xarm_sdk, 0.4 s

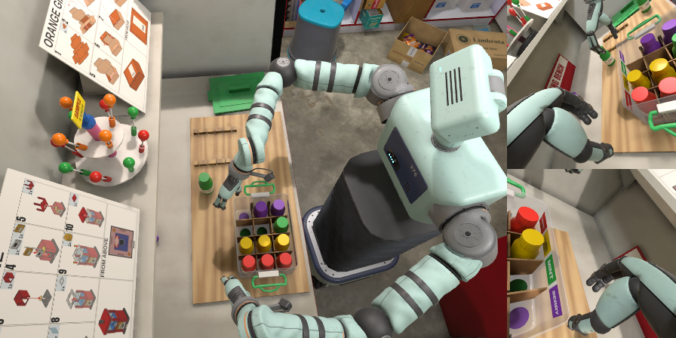R 586 -74 166, 1 -1 -100, 87 49 1, 47, tips 12 9 105, 18 69 106, 4 69 105. L 624 198 214, 0 0 -100, -41 91 0, 40, tips 12 -13 105, 18 -65 106, 4 -66 105. Base. Camera 617 286 1109, -12 -42 -90, -97 25 1
right.set_servo_cartesian([585.6, -73.6, 166.3, 179.6, 0.7, 119.5])
right.set_gripper_position(496)
right.move_thumb(12.3, 9.3, 104.7)
right.move_index(17.8, 68.7, 105.5)
right.move_middle(3.6, 69.1, 105.4)
left.set_servo_cartesian([623.6, 198.1, 214.5, -179.9, 0.0, -155.8])
left.set_gripper_position(420)
left.move_thumb(12.4, -13.0, 104.7)
left.move_index(17.8, -65.2, 105.6)
left.move_middle(3.5, -65.8, 105.4)
base.move(0.0, 0.0, 0.0)

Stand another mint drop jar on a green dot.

right.set_servo_cartesian([630.6, -156.0, 164.5, 179.9, 0.2, 116.7])
right.set_gripper_position(498)
right.move_thumb(12.5, 9.8, 104.6)
right.move_index(17.7, 68.5, 105.5)
right.move_middle(3.6, 68.5, 105.4)
left.set_servo_cartesian([623.7, 197.6, 214.5, -179.9, 0.0, -155.8])
left.set_gripper_position(423)
left.move_thumb(12.6, -12.3, 104.7)
left.move_index(17.9, -64.8, 105.6)
left.move_middle(3.6, -66.1, 105.3)
